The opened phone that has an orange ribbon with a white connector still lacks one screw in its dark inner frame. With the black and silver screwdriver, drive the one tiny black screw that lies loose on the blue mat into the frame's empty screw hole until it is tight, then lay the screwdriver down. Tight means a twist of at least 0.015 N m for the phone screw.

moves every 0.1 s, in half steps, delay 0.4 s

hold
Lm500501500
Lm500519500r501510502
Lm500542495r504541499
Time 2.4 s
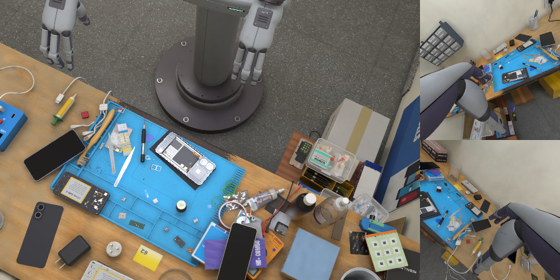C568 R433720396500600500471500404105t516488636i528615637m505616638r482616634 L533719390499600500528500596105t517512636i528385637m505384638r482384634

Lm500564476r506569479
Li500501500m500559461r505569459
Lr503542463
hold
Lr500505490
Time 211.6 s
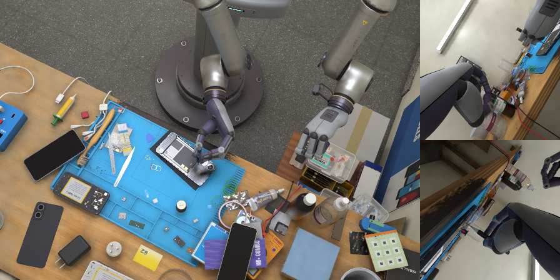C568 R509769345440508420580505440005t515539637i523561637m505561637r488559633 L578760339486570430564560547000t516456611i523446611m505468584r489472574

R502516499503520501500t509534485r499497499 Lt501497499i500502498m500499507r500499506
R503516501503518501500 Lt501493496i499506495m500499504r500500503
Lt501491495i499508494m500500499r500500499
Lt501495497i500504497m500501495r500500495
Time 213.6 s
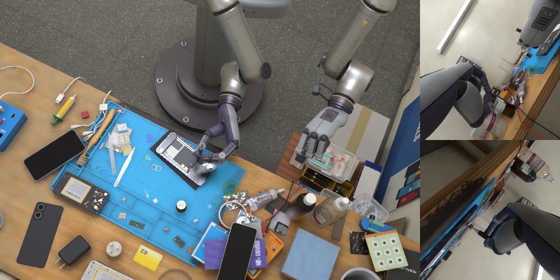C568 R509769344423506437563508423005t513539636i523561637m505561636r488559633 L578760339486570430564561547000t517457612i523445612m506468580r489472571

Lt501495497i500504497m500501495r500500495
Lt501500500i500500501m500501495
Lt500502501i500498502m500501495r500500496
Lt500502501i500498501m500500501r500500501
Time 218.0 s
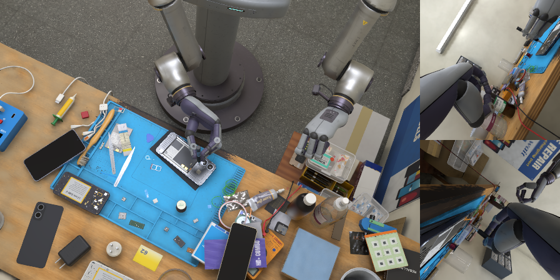C568 R509768346486510401599508487005t516540636i523562638m505560637r488558633 L578760339486570430564560547000t516456611i523446612m506467585r489471576

Rt506534485i498476489 Lm500499503r500500502
Lt501500500m500499506r500500505
Lt501495498i500504497m500499506
R498500501 Lt502491495i500508494m500500501r500500501
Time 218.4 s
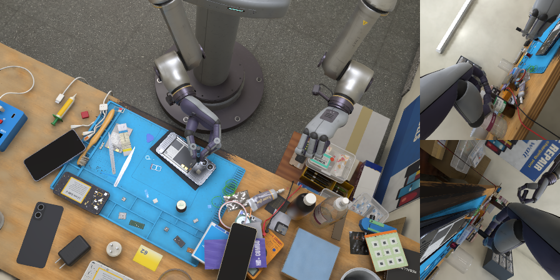C568 R508768345486511402599511487005t516540636i523562638m506560637r488558633 L578760339486570430564560547000t516457612i523445613m506468580r489472571

R498500501502500499500 Lt501493496i499507495m500500496r500500496
Lt501498499i500502499m500501495r500500495
R500502500 Lt500502501i500498502m500501495r500501496
R500504500 Lm500500498r500500499
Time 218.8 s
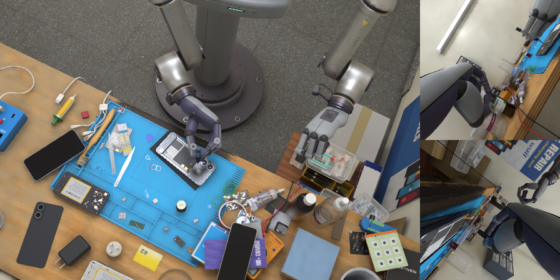C568 R508768345486511402599511487005t516540637i523562638m506560637r488558633 L578760339486570430564560547000t517456611i523445612m505467585r489472576

R500506500 Lt500502501i500498501m500499503r500500503
Lt501500500i500500499m500499506r500499505
Lt501495497i500504496m500499506r500499505
Lt502491495i500508494m500500501r500500501
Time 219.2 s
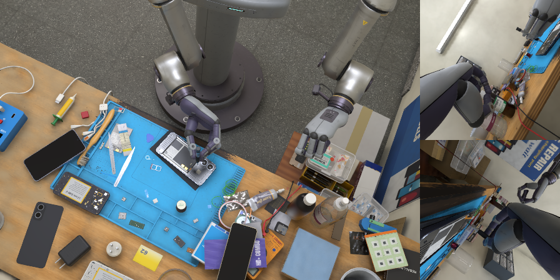C568 R508769345486512402599510487005t516540637i523562638m506560637r488558633 L578760339486570430564560547000t516457612i523445613m505468580r489472571

Li499507496m500501496r500500496
Lt501498499i500502499m500501495
R498502501499500498500 Lt500502501i500498502m500501495r500501496
R498502501498500496500 Lm500500498r500500499
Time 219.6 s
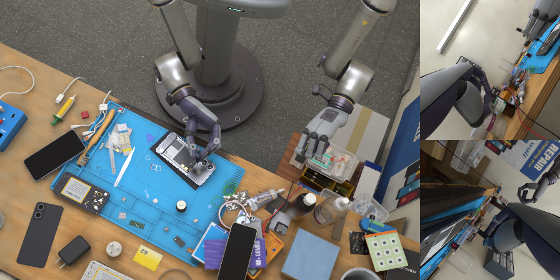C568 R508769345486512402599510487005t516540637i523562638m506560637r488558633 L578760339486570430564560547000t517456611i523445611m506467586r489471576

R500502500499500494500 Lm500499503r500500502
R502502499 Lt501500500i500500499m500499506r500499505
R502502499499500498500 Lt501495498i500504497m500499506r500500505
Lt501491495i499507494m500500501r500500501
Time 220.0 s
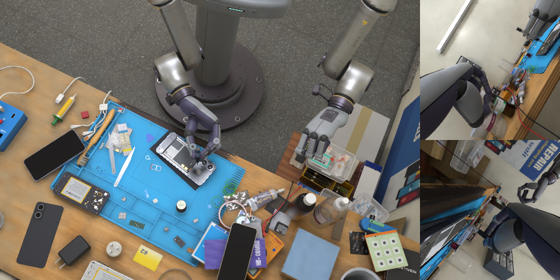C568 R508769345486511402599509487005t516540637i523562638m505560637r488558633 L578760339486570430564560547000t516457612i523445612m505468580r489472571

Lt501492496i499506496m500501496r500500496
Lt501498499i500502499m500501495r500500495
Lt500503501i500498502m500501495r500501496
R502502499 Li500498501m500500498r500500499
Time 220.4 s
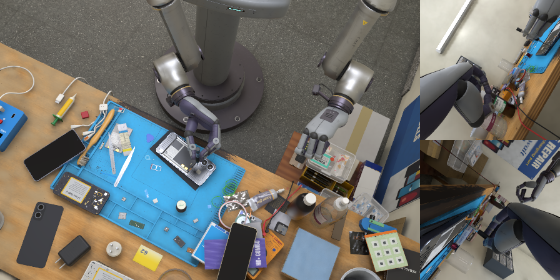C568 R508769345486511402599507487005t515539637i523562638m505560637r488559633 L578760339486570430564560547000t517456611i523446612m505467586r489472575

R504502500 Lm500499503r500500503
Lt501499500m500499506r500499506
R503500501 Lt501495497i499504497m500499506
R501498502 Lt502491495i500508494m500500501r500500501
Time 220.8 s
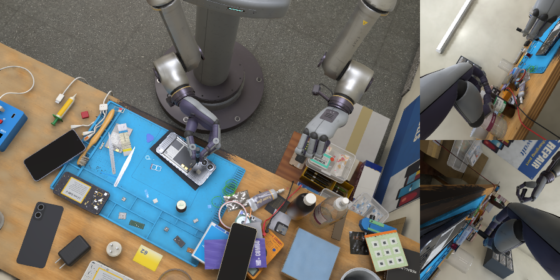C568 R508769345486511402599507487005t515539637i523562638m505560637r488559633 L578760339486570430564560547000t516456611i523445612m506468581r489472571

R501496502498500501500 Lm500500497r500500497
Lt501495498i500504498m500501495r500501495
Lt501500500i500500501m500501495
Lt500502501i500498502m500501495r500501497
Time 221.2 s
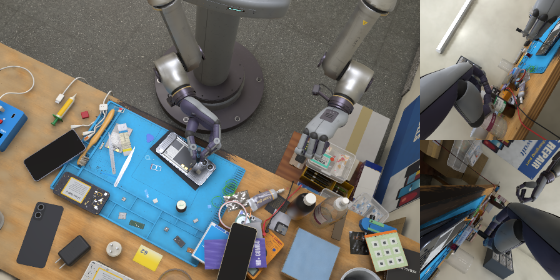C568 R508769345486511402599507487005t515539637i523561638m505560637r488559633 L578760339486570430564560547000t517456611i523445612m505467586r489471576

Li500498501m500500501r500500501
Lm500499505r500499504
Li500500499m500499508r500499506
R500500500497500499500 Lt501495498i500504497
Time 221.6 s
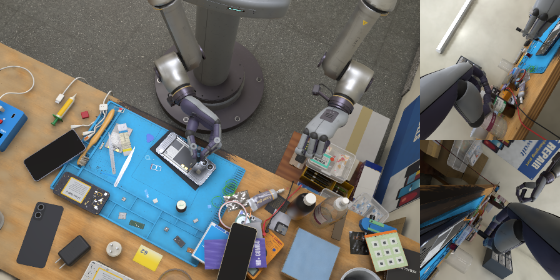C568 R508768346486510401599507487005t515539637i523561638m506560637r488559633 L578760339486570430564560547000t516457611i523446612m506468580r489472571

R500502500 Lt501491495i499508494m500500501r500500501
Lt502492495m500500496r500500496
R500502500 Lt501496498i500504498m500501495r500500495
R500504500 Lt501501500i500499500m500501495r500501495
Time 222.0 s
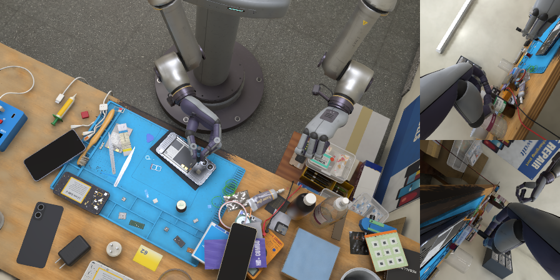C568 R508768346486510401599507487005t515539637i523561638m506560637r488559633 L578760339486570430564560547000t516458612i524444613m505468584r489472574

Lt500503501i500497502m500500495
Lm500499500r500500501
Li500499501m500499504r500499504
Lt501497499i500503498m500499507r500499506
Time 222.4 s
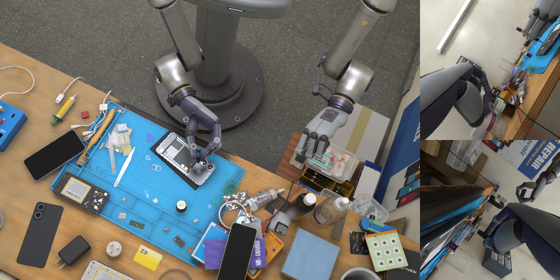C568 R508769346486509401599506487005t515539637i523561638m506560637r488559633 L578760339486570430564560547000t516456611i523446611m506468583r489471573

Lt502492496i500507495m500500504r500500503
R500500500 Lt502490495i499508494m500500499r500500499
R500498500 Lt501495498i500504498m500501495r500500495
R500498500501500502500t506534485i498476488m500489494 Lt501500500i500500501m500501495
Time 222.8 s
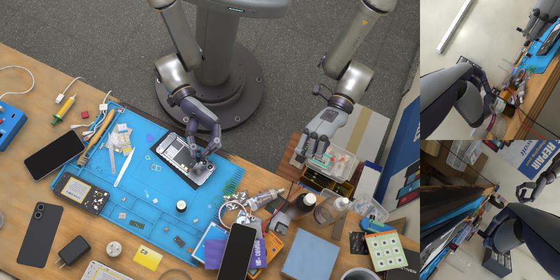C568 R508769346486509401599506487005t515539637i523561638m506560637r488559633 L578760339486570430564560547000t516458612i524444613m505468581r489472572

R502498499503500501500 Lt500502501i500498502m500501495r500501497
Li500498501m500500501r500500501
Lm500499505r500500504
Lt501498499i500502498m500499507r500499506
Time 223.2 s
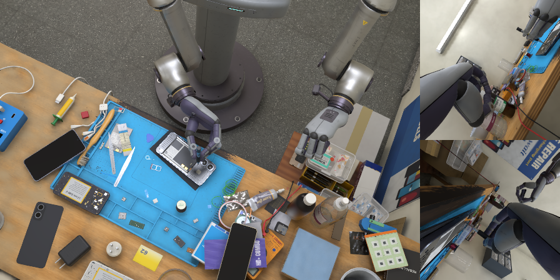C568 R508769346486509401599506487005t515539637i523561638m505560637r488559633 L578760339486570430564560547000t516456611i523446612m506468582r489471572

Lt501493496i499506495m500499504r500500503
Lt501491495i499508494m500500499r500500499
Lt501495497i500504497m500501495r500500495
R500500500498500501500 Lt501500500i500500501m500501495r500500495
